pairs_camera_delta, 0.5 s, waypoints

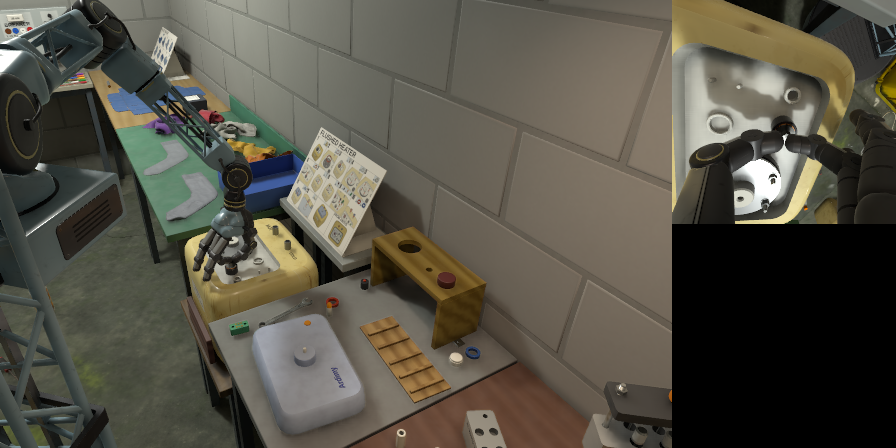R -305 112 1441, -13 90 41, -75 18 -64, 1, tips 0 -13 158, 30 94 176, 0 11 157, -30 94 176. Camera 878, 0 -85 -52

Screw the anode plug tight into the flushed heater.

position x=-6 y=+1 z=-5 rotation rx=+3.0 ry=-14.8 rz=-11.5 grip=+12 thumb thumb_x=+0 thumb_y=-7 thumb_z=+0 index index_x=+0 index_y=+25 index_z=-15 middle middle_x=+0 middle_y=+6 middle_z=+4 ring ring_x=+0 ring_y=+25 ring_z=-14
